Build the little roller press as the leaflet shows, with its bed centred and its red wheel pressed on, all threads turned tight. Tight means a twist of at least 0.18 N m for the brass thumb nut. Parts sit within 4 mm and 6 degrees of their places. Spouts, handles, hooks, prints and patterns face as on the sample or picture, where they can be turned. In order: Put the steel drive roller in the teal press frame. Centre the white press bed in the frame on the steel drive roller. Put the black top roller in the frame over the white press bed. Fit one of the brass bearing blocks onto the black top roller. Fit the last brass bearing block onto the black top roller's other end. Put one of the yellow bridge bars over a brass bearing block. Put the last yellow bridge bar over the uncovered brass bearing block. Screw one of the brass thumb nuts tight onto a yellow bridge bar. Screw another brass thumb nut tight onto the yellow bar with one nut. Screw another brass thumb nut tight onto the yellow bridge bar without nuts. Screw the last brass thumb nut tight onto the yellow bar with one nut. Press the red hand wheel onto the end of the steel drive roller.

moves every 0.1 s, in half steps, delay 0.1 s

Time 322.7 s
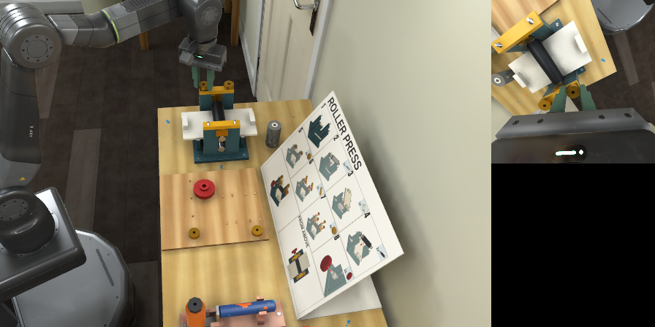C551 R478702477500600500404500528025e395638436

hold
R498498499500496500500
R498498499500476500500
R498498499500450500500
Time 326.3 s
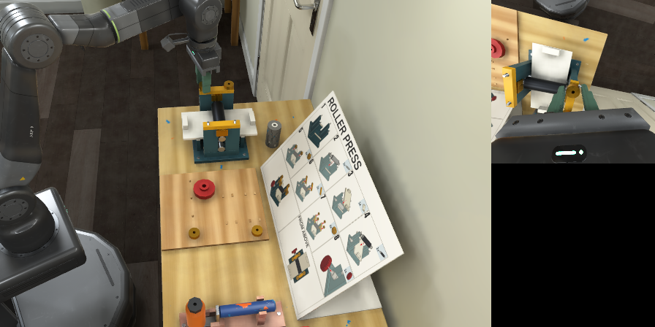C551 R478702477500600499457500590031e395638436

hold
hold
hold
R498500499501504498500
R498500499501524498500
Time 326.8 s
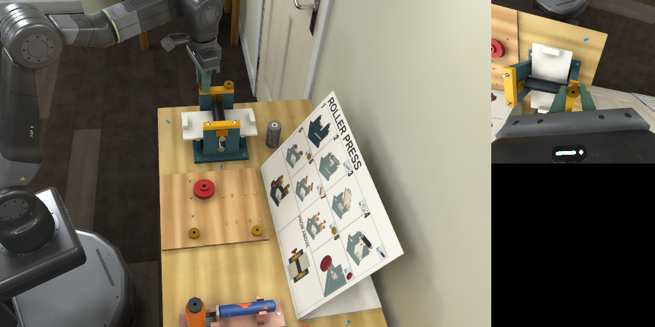C551 R478702478500600500457500590026e395638436

R498500499500550500500
R498500499500580500500
R498500499500600500500
R498500499500610500500
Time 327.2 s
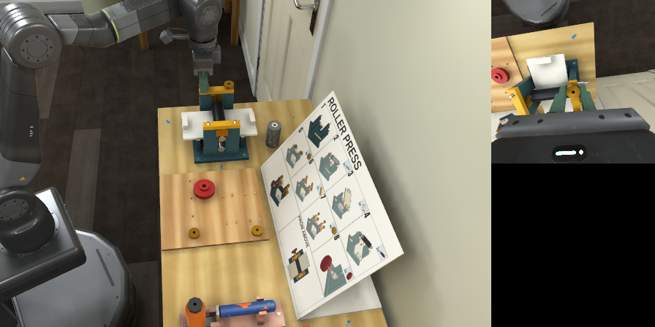C551 R478702478500600500510500599026e395638436

R498500499500612500500
R498500499500612500500
R498500499500612500500
R500500500500612500500
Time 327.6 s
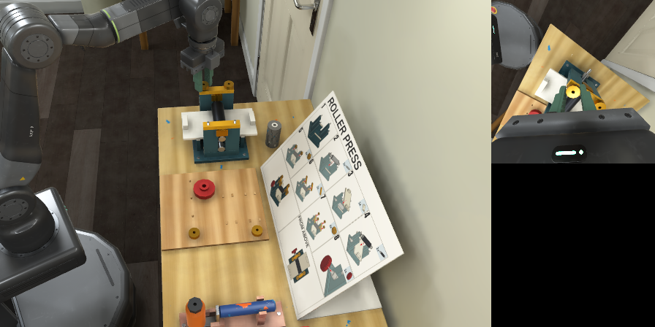C551 R478702478500600500574500567026e395638436

R500500500500612500500
R500500500500614500500
R498500499500614500500
R498500499500612500500
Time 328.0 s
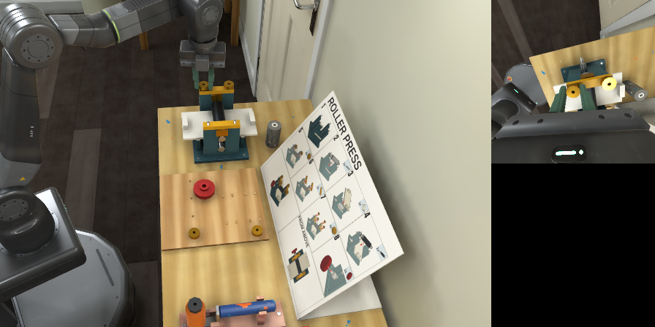C551 R478702478500600500600500490026e395638437

R498500499500612500500
R498500499500612500500
R498500499500612500500
R498500499500612500500
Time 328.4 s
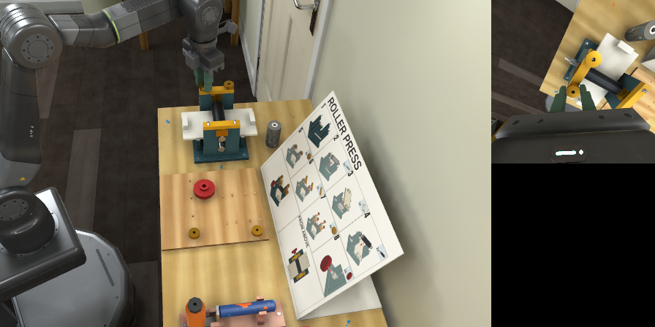C551 R478702478500600500560500420026e395638436

R498500499500612500500
R498500499500612500500
R498500499500612500500
R498500499500612500500
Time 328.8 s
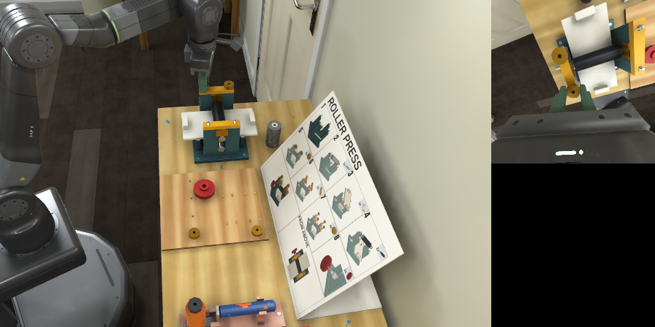C551 R478702478500600500481500402026e395638436

R498500499500614500500
R498500499500614500500
R498500499500612500500
R498500499500612500500
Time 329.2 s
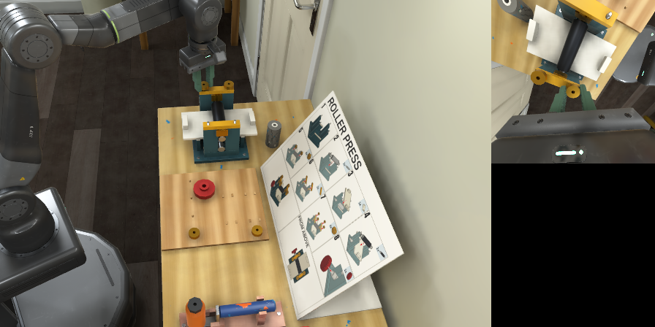C551 R478702477500600500414500449026e395638436

R498500499500608500500
R498500499500590500500
R498500499500568500500
R498500499500538500500
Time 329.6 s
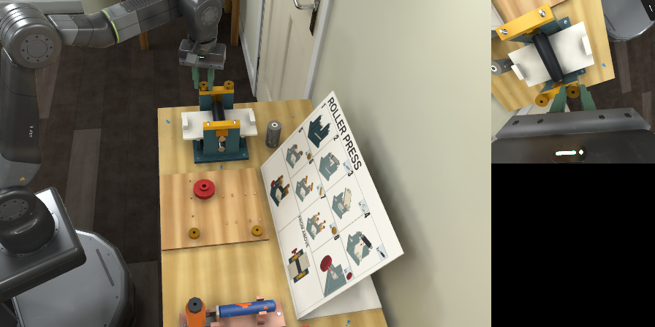C551 R478702477500600500402500518026e395638436

hold
hold
R498500499500500500510
R498500499500500500506
hold
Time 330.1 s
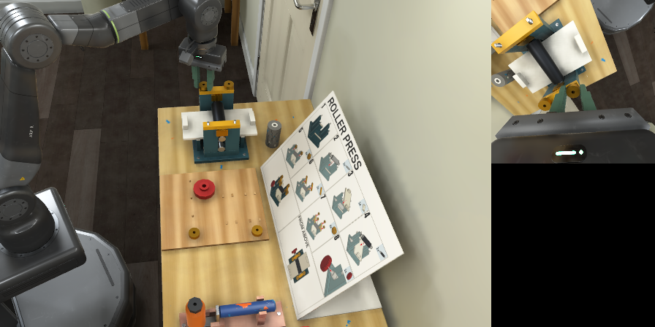C551 R478702477500600500404500529026e395638436

hold
hold
hold
R498498499500496500500
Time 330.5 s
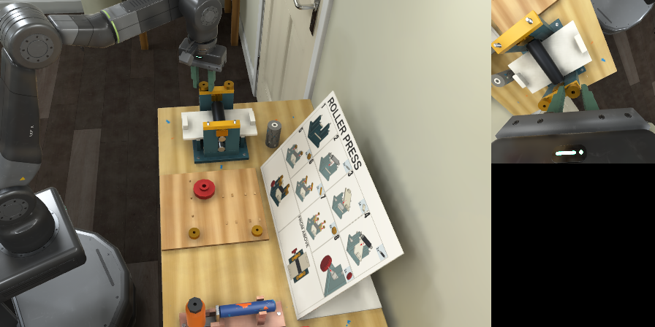C551 R478702477500600500404500528032e395638436

R498498499500474500500
R498498499500450500500
R498498499500422500500
R500498500500400500500
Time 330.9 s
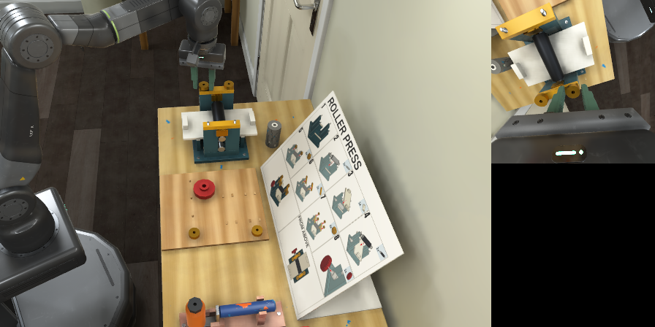C551 R478702477500600500400500503032e395638436

R500498500500390500500
R498498499500388500500
R498498499500386500500
R498498499500386500500
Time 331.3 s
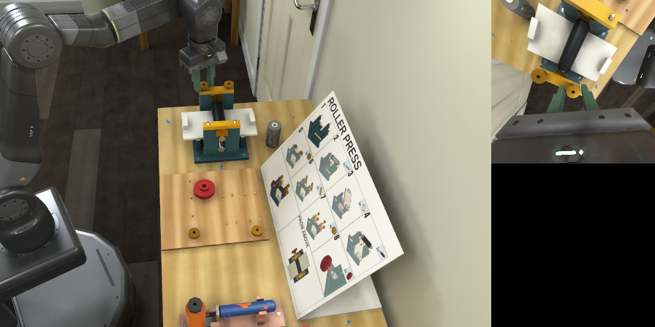C551 R478702478500600500429500429032e395638436

R500500500500388500500
R498500499500388500500
R498498499499388502500
R498498499499388502500
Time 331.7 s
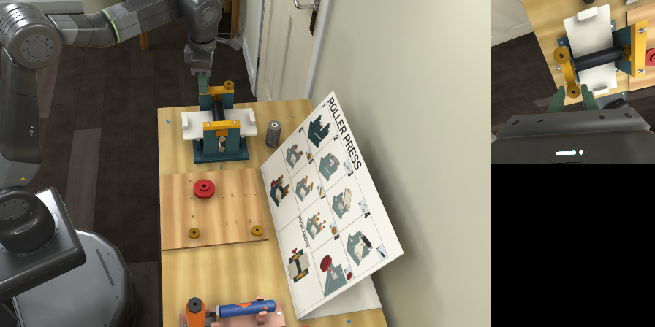C551 R478702478500600500516500401032e395638436

R500500500500388500500
R498500499500388500500
R498498499500388500500
R497498501500388500500
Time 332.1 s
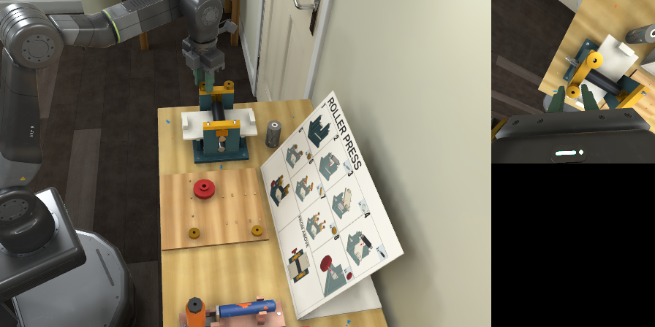C551 R478702478500600500584500445032e395638437

R497498501502388501500
R497498498500388500500
R499498497500388500500
R498498499500388500500
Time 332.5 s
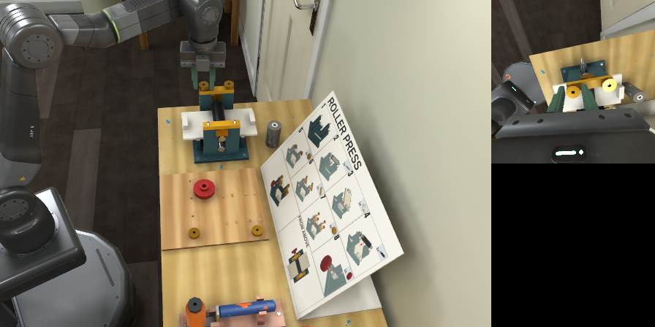C551 R478702478500600500599500515032e395638436

R498500499500388500500
R497500498500386500500
R497498498500386500500
R498498499502388501500
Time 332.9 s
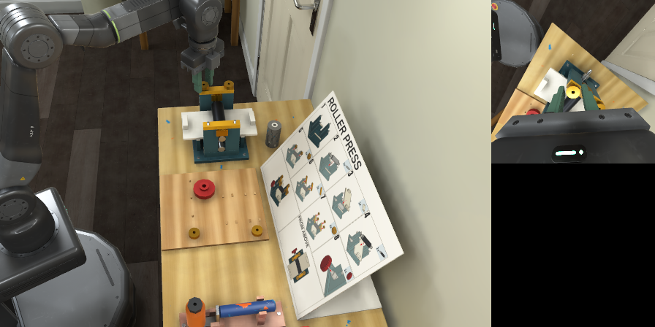C551 R478702478500600499555501583032e395638437

R498498499502388501500
R499498497501392498500
R498498499501410498500
R498498499500432500500
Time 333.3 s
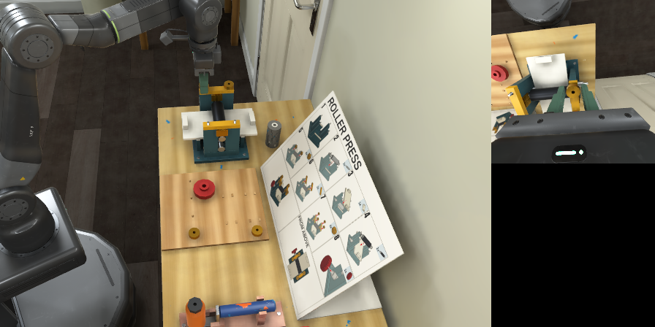C551 R477702478500600500472500596032e395638436

R498500499500462500500
hold
R498498499
hold
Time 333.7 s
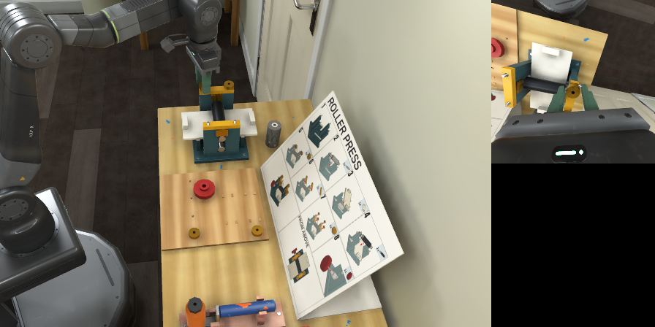C551 R477702478500600500456500590032e395638436

R498498499500500500468
hold
hold
hold
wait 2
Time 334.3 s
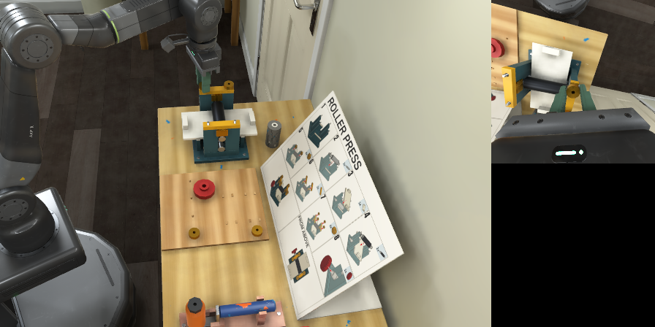C551 R477702477500600500456500590025e395638436

R498498499500504500500
R500498500500526500500
R500498500500550500500
R500500500500578500500
R500500500500602500500
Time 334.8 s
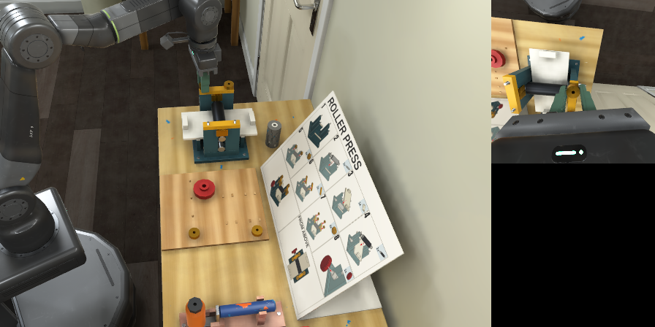C551 R477702478500600500480500598025e395638436

R500500500500612500500
R500500500500612500500
R500500500500612500500
R500500500500614500500
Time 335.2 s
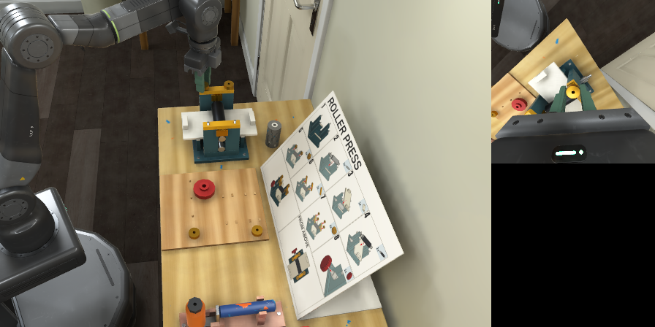C551 R477702478500600500549500587025e395638436

R500500500500614500500
R498500499500612500500
R498500499500612500500
R498500499500612500500
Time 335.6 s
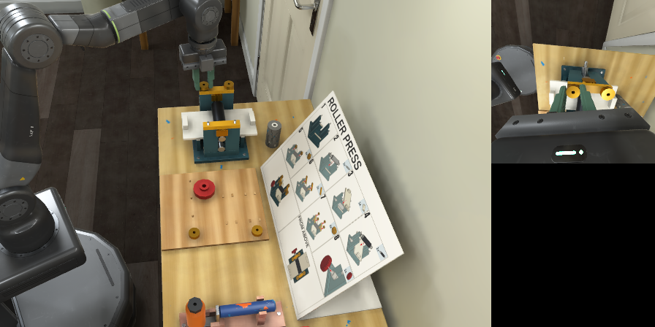C551 R478702478500600500598500522025e395638436

R498500499500612500500
R498500499500612500500
R498500499500612500500
R498500499499612502500
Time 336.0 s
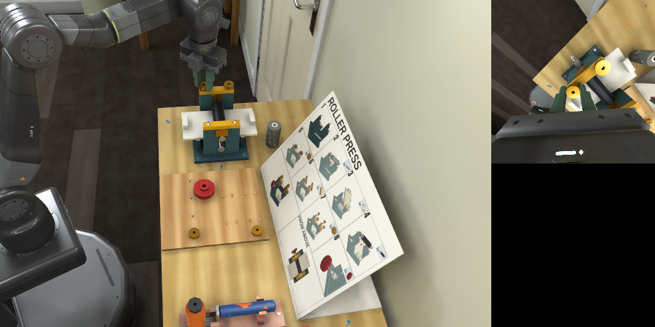C551 R478702478500600500582500443025e395638436

R498500499499612502500
R498500499500614500500
R498500499500614500500
R498500499500612500500
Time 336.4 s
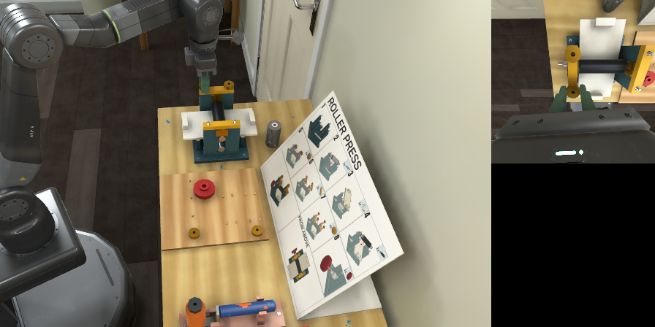C551 R478702478500600500501500400025e395638436

R498500499500612500500
R498500499500612500500
R498500499500612500500
R498500499500612500500
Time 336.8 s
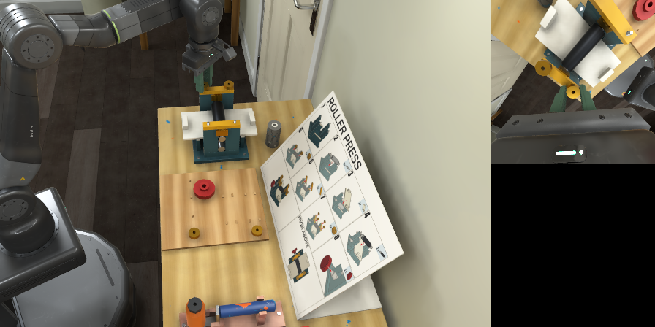C551 R478703477500600500427500431025e395638436

R498500499500612500500
R497500501500610500500
R497500501500592500500
R497500501500566500500
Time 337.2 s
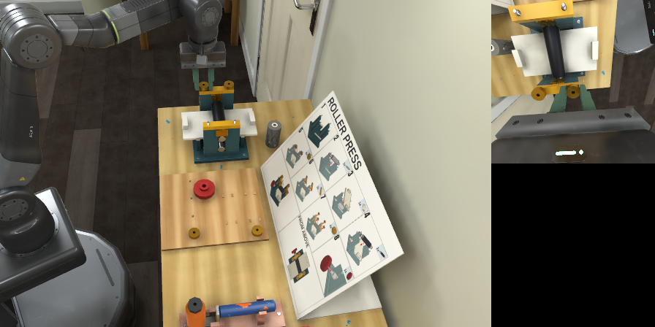C551 R478703477500600500400500497025e395638436

R498500499499536502500
hold
R498500499500502500500
hold
